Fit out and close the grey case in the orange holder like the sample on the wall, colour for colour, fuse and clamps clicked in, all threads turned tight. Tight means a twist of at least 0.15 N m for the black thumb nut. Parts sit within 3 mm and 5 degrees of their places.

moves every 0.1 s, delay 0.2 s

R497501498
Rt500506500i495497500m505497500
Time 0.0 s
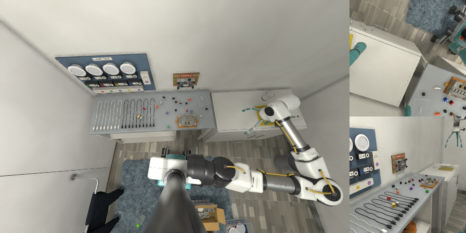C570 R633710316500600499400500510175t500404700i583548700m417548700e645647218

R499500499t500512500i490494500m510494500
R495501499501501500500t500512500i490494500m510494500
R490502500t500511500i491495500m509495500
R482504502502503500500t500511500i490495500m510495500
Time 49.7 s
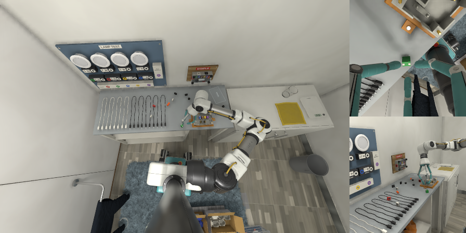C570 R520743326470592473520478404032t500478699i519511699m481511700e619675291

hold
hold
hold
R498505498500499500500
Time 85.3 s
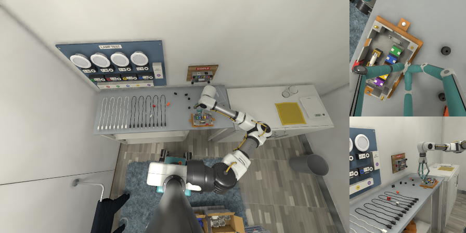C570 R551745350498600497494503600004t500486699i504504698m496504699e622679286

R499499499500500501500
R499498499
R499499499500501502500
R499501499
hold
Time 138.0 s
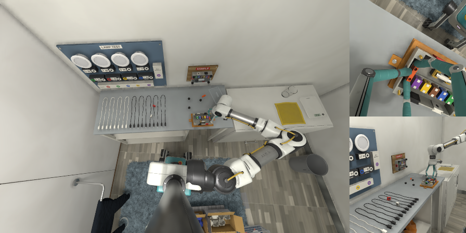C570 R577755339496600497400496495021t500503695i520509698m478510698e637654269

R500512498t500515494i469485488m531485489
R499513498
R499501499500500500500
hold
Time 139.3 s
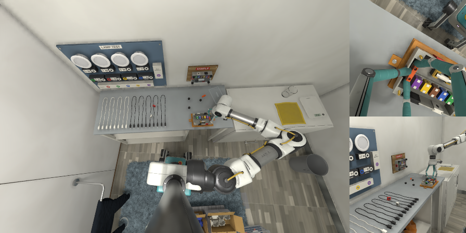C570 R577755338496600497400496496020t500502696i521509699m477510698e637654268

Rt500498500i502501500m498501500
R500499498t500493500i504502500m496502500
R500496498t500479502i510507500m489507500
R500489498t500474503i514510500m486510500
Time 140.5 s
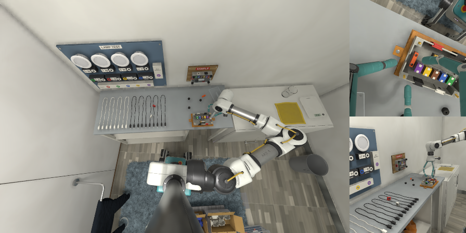C570 R576746345496600496401497510060t500469700i533519700m465520700e635651273

R487500580500550497500m504498500e439506572
R487500575501548497500i498499500m504498500e435509569
R488500567501543497500m503498500e435510560
R491501551502533498500e443512549
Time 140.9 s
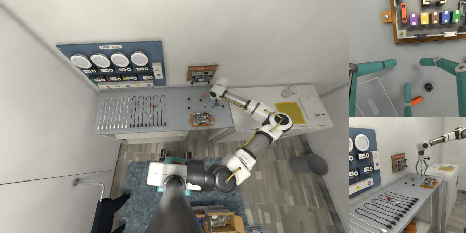C570 R573746369498600497418500557053t500469699i528516700m470518699e622649290

R494504536502524498500e451516539
R497505519502514499500e463516529
R499506508501507499500
hold
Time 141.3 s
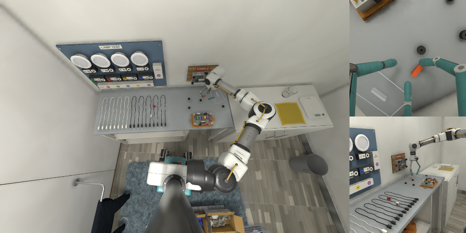C570 R570746389499600498449502586050t500469699i527516700m472516699e609650303

R500502499
hold
hold
hold
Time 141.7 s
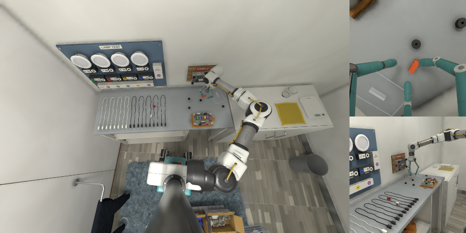C570 R569748392499600498454501589050t500469699i527516700m472516699e607651305

R501505498
R501510498501500499500
R500517499502500499500
R500522499
R500523499
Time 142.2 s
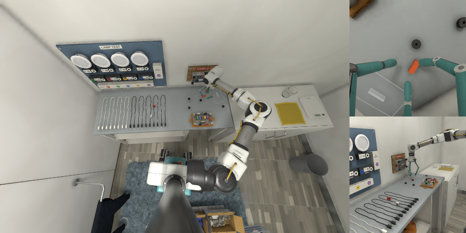C570 R569749392500600499454501589050t500469699i527516700m472516699e607652305

R500521499t500502500i497498500m502499500
R500516498t500504500i496497500m504498500
R500510498t500504500i496497500m504498500
R500505498t500504500i496497500m504498500
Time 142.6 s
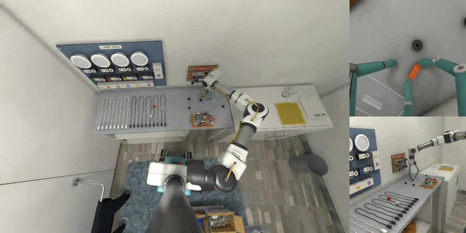C570 R569757392500600500454500589048t500470699i526515700m473515699e606655305

Rt500504500i495498500m504498500
Rt500504500i499500500m499500500
Rt500504500m500501500
Rt500504501m500501500
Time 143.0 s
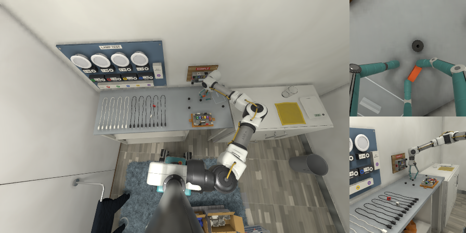C570 R569758392500600500454500589039t500476699i523512700m476513700e606657305

Rt500504501
Rt500505500
Rt500506500
Rt500506500
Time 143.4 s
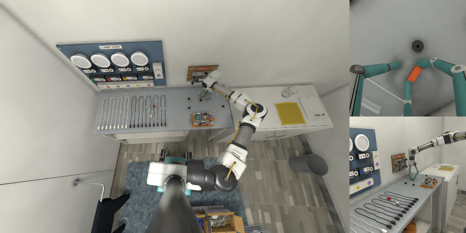C570 R569758392500600500454500589037t500481700i523513700m475514700e606657305

R501498498t500506500
R501493498t500506500
R501486498500501501500t500506500
R501480496500505503500t500506500e485498511
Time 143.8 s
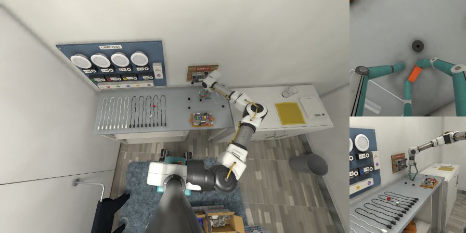C570 R569758392500600500454500589032t500488700i523513700m475514700e606657305

R501476494500511506500t500506500
R502478491499519509500t500503498i494497498m505497498
R503485488497527513500t500503498i491495498m508495498
R505492486494534517500t500502498i492496498
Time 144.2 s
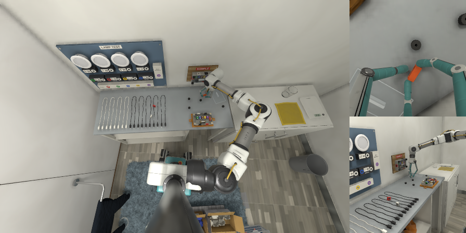C570 R569752391496600500461498592026t500496700i523513700m475514700e608654304

R505497485491538520500t500503499i491497498m509496498
R505500484489540521500i492498498e502518498
R505501483486540521500e499517501
R505501483484539521500
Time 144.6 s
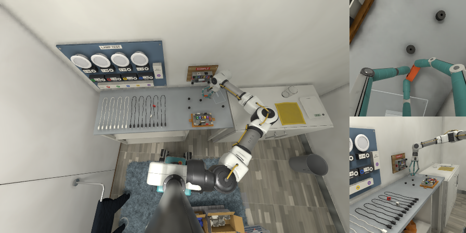C570 R569749387476597498498501600021t500499697i521510699m476511699e615654298

R505502483481538521500
R505502483479537521500
R504502483476536520500
R504502483474535520500
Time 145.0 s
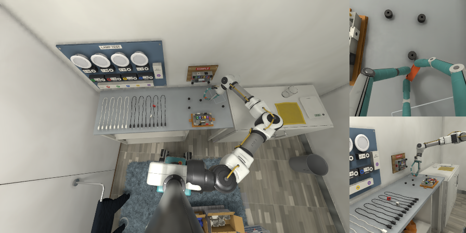C570 R569749382453588497539524589020t500500697i521509699m477510699e621657292

R503503482472533520500
R503503483470531520500e482524516
R502503483469528520500
R501504484470524518500e477531520
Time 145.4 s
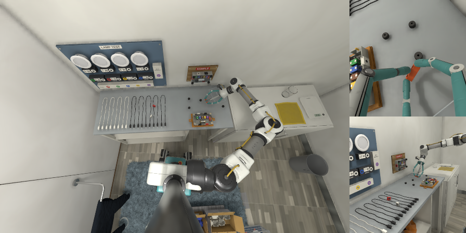C570 R569749376432573495559558556020t500500697i521509699m477510699e624663287

R499506485473519516500e474536521
R497510486478514512500e473537521
R495513489485508509500e470533522
R493512491491504505500
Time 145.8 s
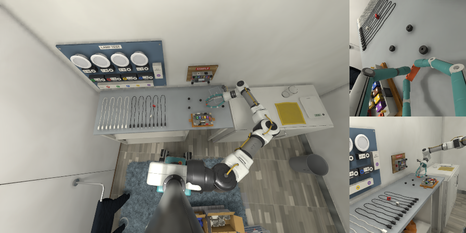C570 R569749373417556495555582516020t500500697i521509699m477510699e624669286

R493509494496501503500
R493504495
hold
hold
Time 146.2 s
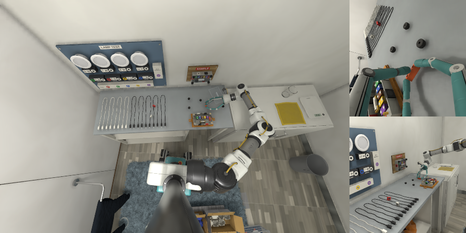C570 R569753371414550495550587503020t500500697i521509699m477510699e623676286

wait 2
R494499496
R493501496
R493502496
R493502496
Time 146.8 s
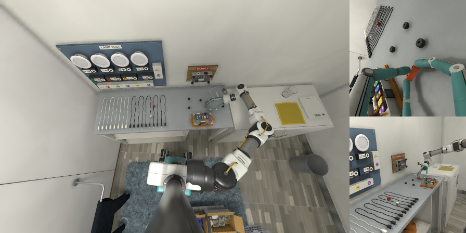C570 R569754371413550494550587503020t500500697i521509699m477510699e622677286

R493502496
R493502495
R493501495
R494499495
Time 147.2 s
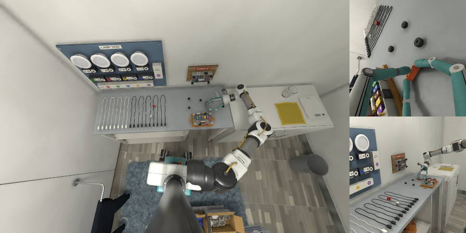C570 R569755371414550494550587503020t500500697i521509699m477510699e622677287

R495498496
R495498496
R495498496
R494498495
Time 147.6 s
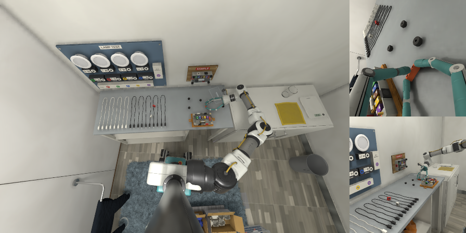C570 R569756371414550495550587502020t500500697i521509699m477510699e621678287

R494498495501497500500
R494498495
hold
hold
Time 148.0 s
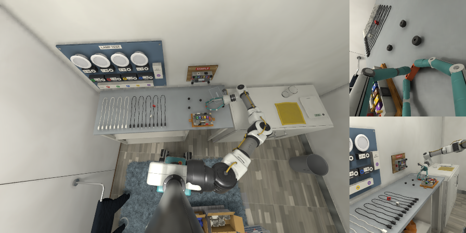C570 R570756371414550494550587503020t500500697i521509699m477510699e621678287

hold
hold
hold
R490496495
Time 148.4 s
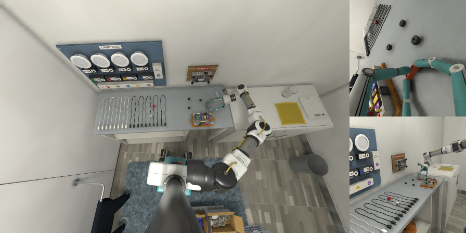C570 R571756371414550494550587503020t500500697i521509699m477510699e621678287

hold
hold
R490497495
hold
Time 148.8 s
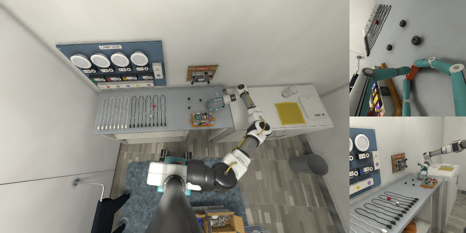C570 R571756371414550494550587503020t500500697i521509699m477510699e621678287

hold
R490496495t500498501i493499499m507499499
Rt500486502i498502500m503502500
Rt500474502i503505500m499504500
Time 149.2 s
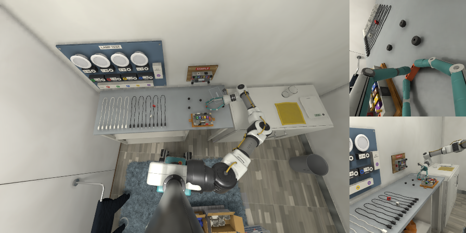C570 R570756371414550494550587503020t500500697i521509699m477510699e621678287

R491496495t500474501i505506500m497505500
R491495495m497504500
R492492495
R493485496500498498500
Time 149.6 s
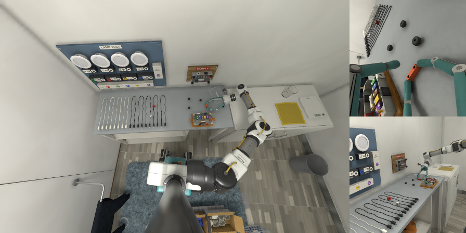C570 R570755371414550494550587503044t500473700i525514699m475514699e621678287

R495478497501499494500
R494471498501499484500
R490468498502499474500
R486472497503499461500e502452508
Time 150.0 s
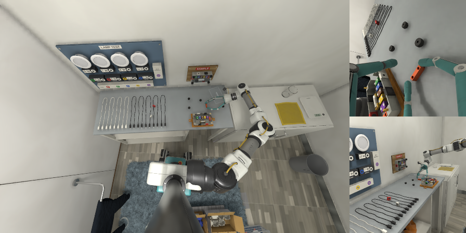C570 R571751371416553494553585503048t500470699i527515699m473516699e623676286

R485479498504500452500e493449518
R483486498505499447500e481451529
R481492498505499446500e466458544
R484497499504500453500
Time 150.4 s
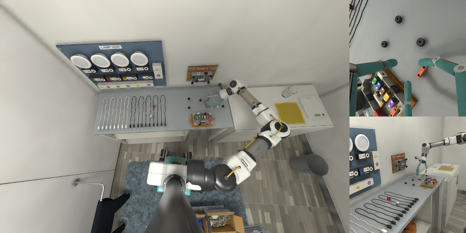C570 R568745371446584495584555506048t500470699i527515699m473516699e628660282

R488501499504500463500
R493504499503500477500
R497505498502500488500
R499505498
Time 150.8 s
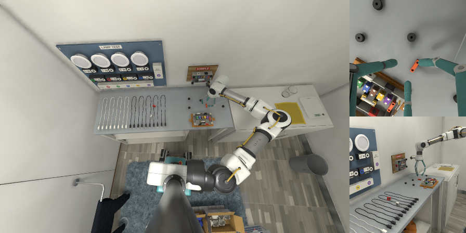C570 R567745371493600499599507508048t500470699i527515699m473516699e622647291

hold
hold
hold
hold
